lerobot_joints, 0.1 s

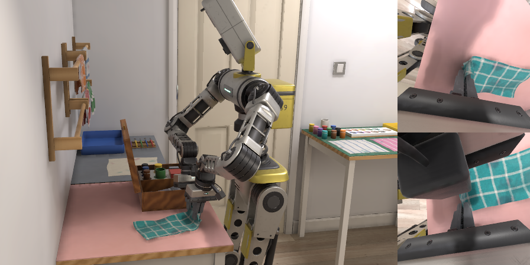R joints 45 12 -91 105 44 -76 -12, 264 78 44, 1 27 -96, 97 23 8, 2. L joints 51 52 -104 130 31 -65 18, 256 143 36, 16 -15 -98, 95 29 12, 3. Torso joints 487. Base. Camera 572 1535 716, -22 -94 -25, -98 22 2
{"right_j1.pos": 45.0, "right_j2.pos": 12.4, "right_j3.pos": -90.6, "right_j4.pos": 104.8, "right_j5.pos": 43.7, "right_j6.pos": -75.6, "right_j7.pos": -11.8, "right_grip.pos": 2, "left_j1.pos": 50.8, "left_j2.pos": 52.5, "left_j3.pos": -104.4, "left_j4.pos": 129.8, "left_j5.pos": 30.5, "left_j6.pos": -65.3, "left_j7.pos": 17.8, "left_grip.pos": 2, "t1.pos": 487.3, "forward.pos": 0.0, "left.pos": 0.0, "turn_left.pos": 0.0}

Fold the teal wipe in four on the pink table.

{"right_j1.pos": 47.0, "right_j2.pos": 11.8, "right_j3.pos": -89.5, "right_j4.pos": 106.0, "right_j5.pos": 45.5, "right_j6.pos": -77.7, "right_j7.pos": -12.2, "right_grip.pos": 0, "left_j1.pos": 55.1, "left_j2.pos": 53.3, "left_j3.pos": -104.8, "left_j4.pos": 131.4, "left_j5.pos": 35.4, "left_j6.pos": -66.4, "left_j7.pos": 14.8, "left_grip.pos": 5, "t1.pos": 485.7, "forward.pos": 0.1, "left.pos": 0.0, "turn_left.pos": 0.0}
